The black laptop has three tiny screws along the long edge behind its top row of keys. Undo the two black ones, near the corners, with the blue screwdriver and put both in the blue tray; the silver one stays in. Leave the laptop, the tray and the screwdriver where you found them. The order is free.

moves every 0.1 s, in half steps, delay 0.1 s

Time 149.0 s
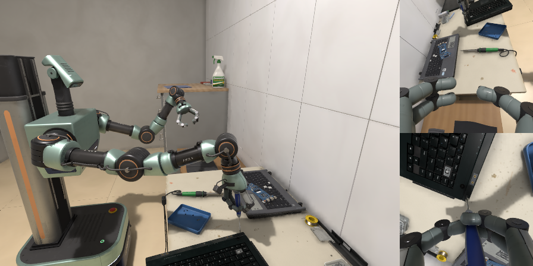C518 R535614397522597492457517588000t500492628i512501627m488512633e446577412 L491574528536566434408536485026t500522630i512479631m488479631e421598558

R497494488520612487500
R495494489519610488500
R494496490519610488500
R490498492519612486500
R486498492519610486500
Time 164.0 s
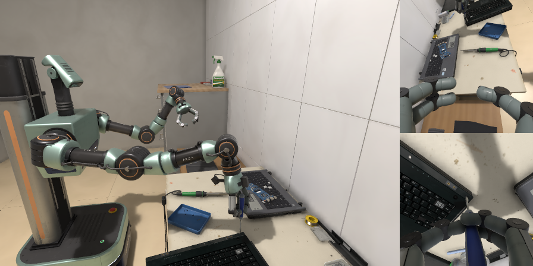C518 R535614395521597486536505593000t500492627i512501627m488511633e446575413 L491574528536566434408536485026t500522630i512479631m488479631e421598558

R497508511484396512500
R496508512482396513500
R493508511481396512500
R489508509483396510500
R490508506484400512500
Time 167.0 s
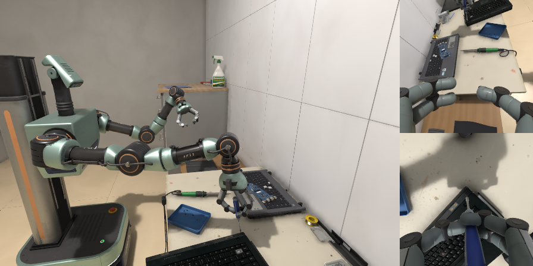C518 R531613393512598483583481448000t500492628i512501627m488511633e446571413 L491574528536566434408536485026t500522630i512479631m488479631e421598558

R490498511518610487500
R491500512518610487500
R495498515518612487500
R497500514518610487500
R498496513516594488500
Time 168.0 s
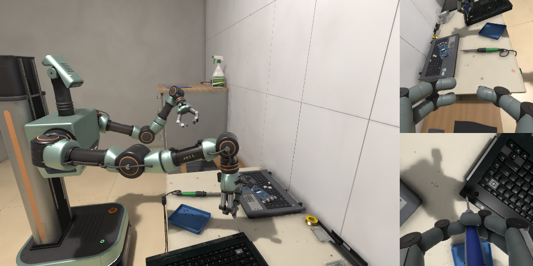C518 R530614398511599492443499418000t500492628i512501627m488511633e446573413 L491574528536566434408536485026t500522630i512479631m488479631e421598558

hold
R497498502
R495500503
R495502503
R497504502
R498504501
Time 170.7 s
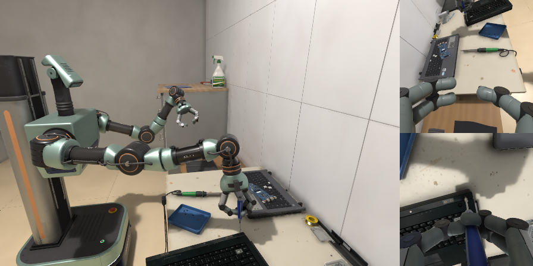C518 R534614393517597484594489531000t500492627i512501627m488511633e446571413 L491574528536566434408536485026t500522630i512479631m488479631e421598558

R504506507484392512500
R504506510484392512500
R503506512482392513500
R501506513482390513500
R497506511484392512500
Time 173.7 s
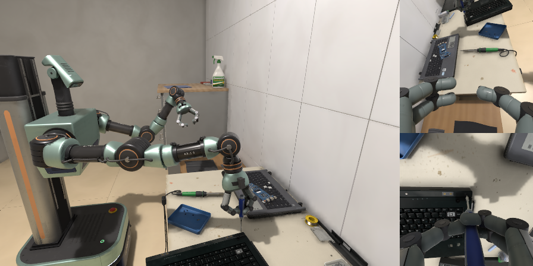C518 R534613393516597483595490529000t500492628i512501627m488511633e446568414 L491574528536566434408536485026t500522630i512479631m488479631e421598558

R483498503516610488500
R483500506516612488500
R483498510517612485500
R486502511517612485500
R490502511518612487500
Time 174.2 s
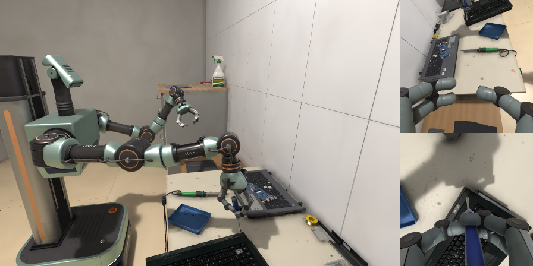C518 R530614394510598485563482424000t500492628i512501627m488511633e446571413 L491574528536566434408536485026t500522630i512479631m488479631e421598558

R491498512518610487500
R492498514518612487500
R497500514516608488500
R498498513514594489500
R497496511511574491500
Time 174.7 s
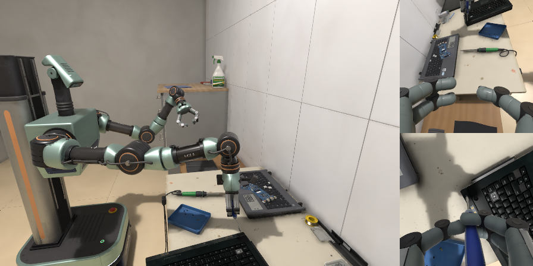C518 R530614397509599490476492403000t500492628i512501627m488511633e446570413 L491574528536566434408536485026t500522630i512479631m488479631e421598558

R498498504507544496500
hold
hold
hold
R498498504504532495500
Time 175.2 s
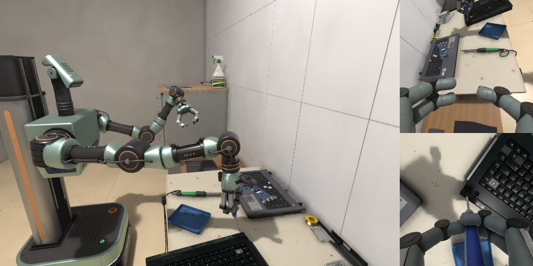C518 R530614398510599492444499417000t500492628i512501627m488511633e446568413 L491574528536566434408536485026t500522630i512479631m488479631e421598558

R498498508510564489500
R501498509512576488500
R501498506513580490500
R504496507513578490500
R505498504511572491500
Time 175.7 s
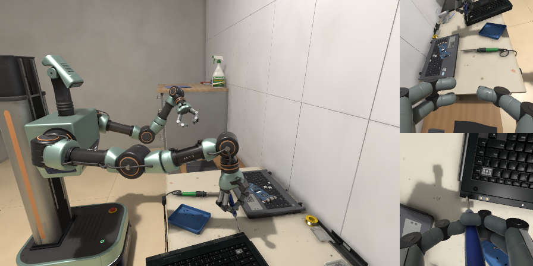C518 R531614400514599494410510457000t500492628i512501627m488511633e446574413 L491574528536566434408536485026t500522630i512479631m488479631e421598558

R501498502507546493500
R498496501503518498500
hold
hold
hold
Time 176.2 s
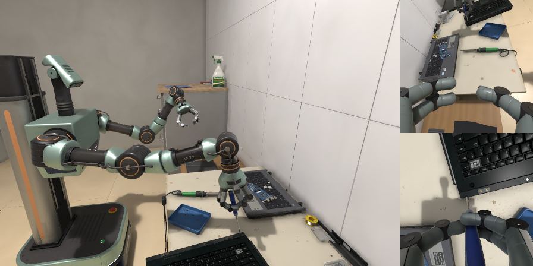C518 R532614400515599494401515492000t500492628i512501627m488511633e446574413 L491574528536566434408536485026t500522630i512479631m488479631e421598558

hold
R497498499
R497500499
R497502499
R496504500
R496504500
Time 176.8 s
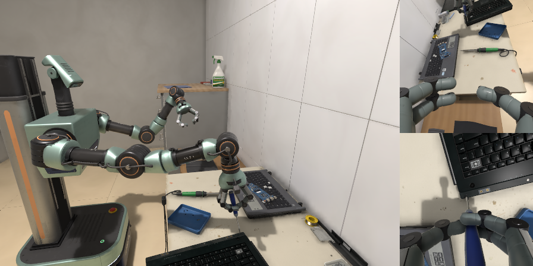C518 R533615400516599494402515491000t500492628i512501627m488511633e446574413 L491574528536566434408536485026t500522630i512479631m488479631e421598558

hold
hold
R497502499
hold
R496504498
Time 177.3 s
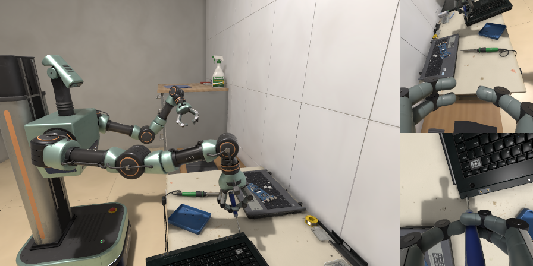C518 R532615400516599494402515491000t500492628i512501627m488511633e446574413 L491574528536566434408536485026t500522630i512479631m488479631e421598558

R496506498500496500500
R493506497497476502500
R492506495491452505500
R490506495486428508500
R489506493486410511500
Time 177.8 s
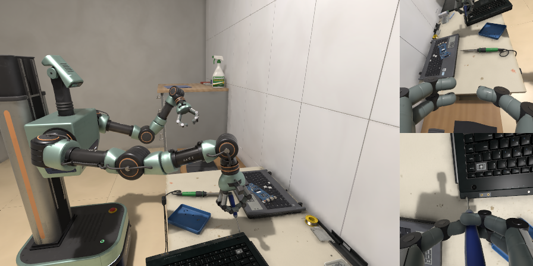C518 R531615399514599493409511459000t500492628i512501627m488511633e446575413 L491574529536566434408536485026t500522630i512479631m488479631e421598558

R488506491484404512500
R489504490484402512500
R492504491484402512500
R494504490483404510500
R495504489483402510500
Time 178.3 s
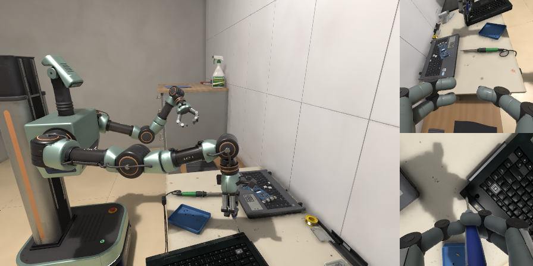C518 R529615397511599490475493403000t500492628i512501627m488511633e446574413 L491574528536566434408536485026t500522630i512479631m488479631e421598558

R497504488484402512500
R500504488484402512500
R501502490484404512500
R504502491484400512500
R505502492483402510500
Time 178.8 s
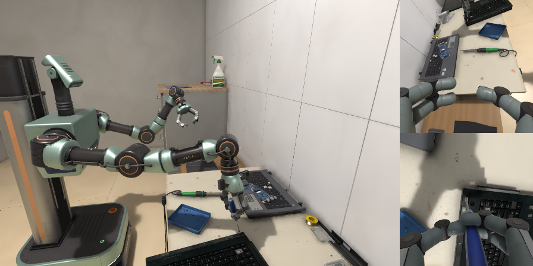C518 R530615394511598485561482423000t500492627i512501627m488511633e446572413 L491574528536566434408536485026t500522630i512479631m488479631e421598558

R506502494483402510500
R507502496484402512500
R508502498484400512500
R509502499484402512500
R510502501484402512500
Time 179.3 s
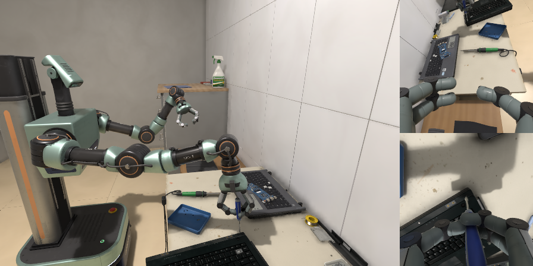C518 R533614392515597482599485502000t500492627i512501627m488511633e446573413 L491574528536566434408536485026t500522630i512479631m488479631e421598558

R508504505484402512500
R506504506486418508500
R503504505490436506500
R499504503495464503500
hold
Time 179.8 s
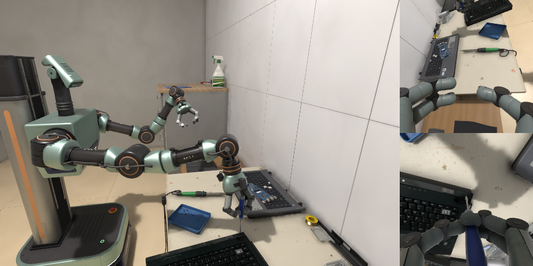C518 R535614393519597484577495563000t500492628i512501627m488511633e446574413 L491574528536566434408536485026t500522630i512479631m488479631e421598558

hold
R502504503496474505500
R503504505491448508500
R502504511487424510500
R502506511486408511500
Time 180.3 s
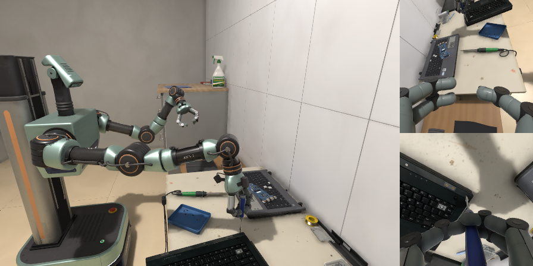C518 R535614394520597484559501581000t500492628i512501627m488511633e446572413 L491574528536566434408536485026t500522630i512479631m488479631e421598558

R501506513484398512500
R497506514484400512500
R496506512487414510500
R494506509490434506500
R495506503495464503500
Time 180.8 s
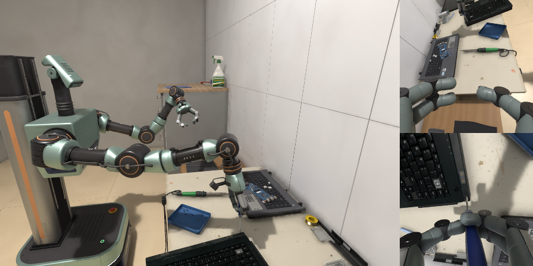C518 R536614397521597489479515596000t500492628i512501627m488511633e446573413 L491574528536566434408536485026t500522630i512479631m488479631e421598558

hold
hold
R496504500
hold
hold
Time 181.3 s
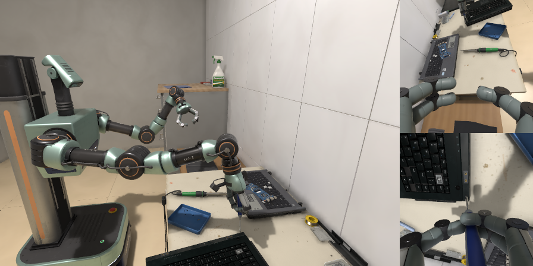C518 R536614397522597490468517593000t500492628i512501627m488511633e446575413 L491574528536566434408536485026t500522630i512479631m488479631e421598558

R495506503494466506500
R493506507489434509500
R491506508487424510500
R490506506487422510500
R487506506487420510500
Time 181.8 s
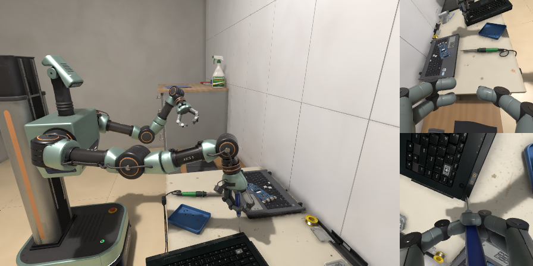C518 R535615399520598492426520564000t500492628i512501627m488511633e446574413 L491574528536566434408536485026t500522630i512479631m488479631e421598558

R487506506487424510500
R491506501493452507500
hold
hold
hold
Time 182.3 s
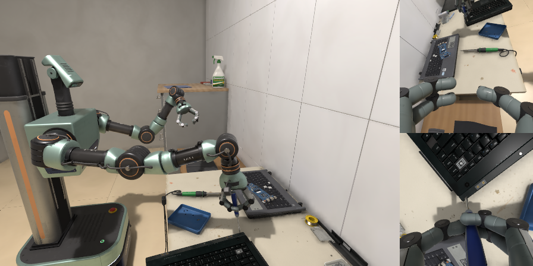C518 R534615399518598493407519532000t500492628i512501627m488511633e446575413 L491574528536566434408536485026t500522630i512479631m488479631e421598558

R497502499
R498498501
R498494501
R498488501500504500500
R500488500502526496500
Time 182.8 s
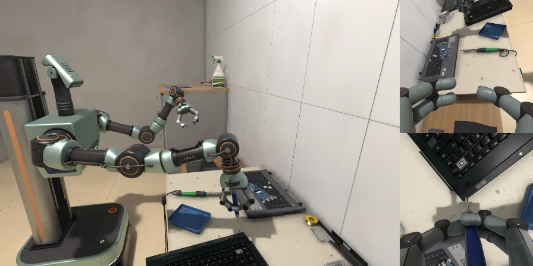C518 R534615399517598493407519533000t500492628i512501627m488511633e446573413 L491574528536566434408536485026t500522630i512479631m488479631e421598558

R502490499507552493500
R504494495513578490500
R505494490516596488500
R503494489517604485500
R500494488517604485500
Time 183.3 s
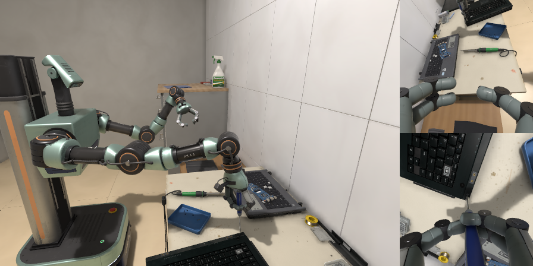C518 R536613397521597490457518588000t500492628i512501627m488511633e446571413 L491574528536566434408536485026t500522630i512479631m488479631e421598558

R498498489518604487500
R497496488518606487500
R493494488517606485500
R491496489517606485500
R489498490518604487500
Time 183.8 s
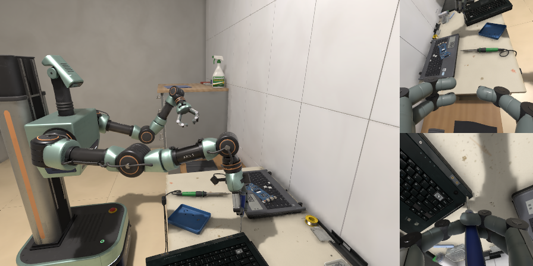C518 R536613394521596485543505590000t500492628i512501627m488511633e446573413 L491574528536566434408536485026t500522630i512479631m488479631e421598558

R488498491518604487500
R485498495516604488500
R483500496518608487500
R485498498518604487500
R483500499516602488500
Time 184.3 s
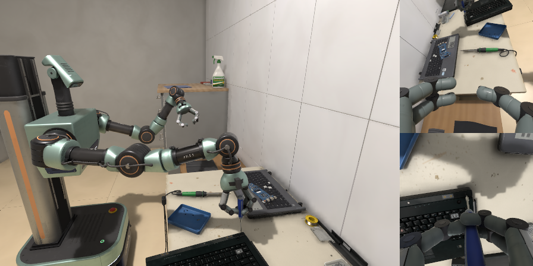C518 R533613392516597482599485505000t500492628i512501627m488511633e446573413 L491574528536566434408536485026t500522630i512479631m488479631e421598558

R485498502514590489500
R487498506510568489500
R490498504506538494500
hold
R497496499500502500500
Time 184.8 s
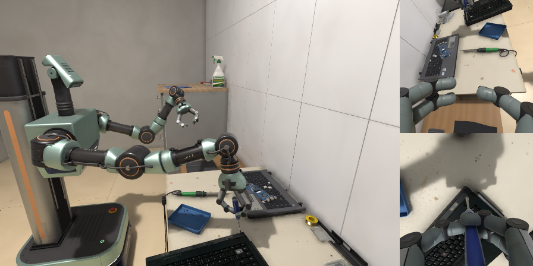C518 R531613393513598482587480455000t500492628i512501627m488511633e446574413 L491574528536566434408536485026t500522630i512479631m488479631e421598558

hold
hold
R497498502
R493500504
R491502505
R493504504
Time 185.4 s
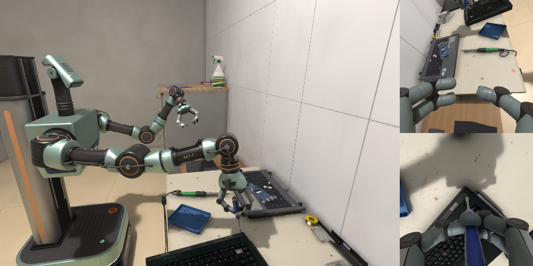C518 R531613393513597482587480455000t500492628i512501627m488511633e446574413 L491574528536566434408536485026t500522630i512479631m488479631e421598558

R497504502
R497504502
R496502500
hold
R497502499
